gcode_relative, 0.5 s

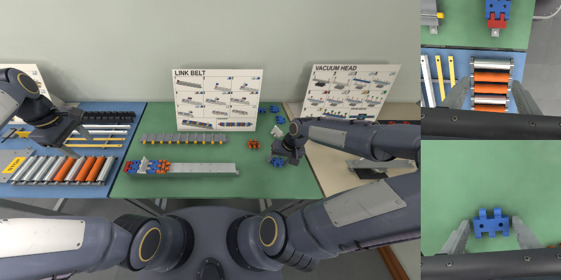R 357 -307 20, 0 0 -100, 20 98 0, 67. L 320 438 191, 0 0 -100, -100 4 0, 67. Base. Head 0 53. Camera 46 0 590, 60 0 -80, 0 -100 0

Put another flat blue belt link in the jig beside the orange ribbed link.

T1 G91 G1 X0.4 Y0.1 Z-3.8 A0.0 B0.1 C0.0 S43.6
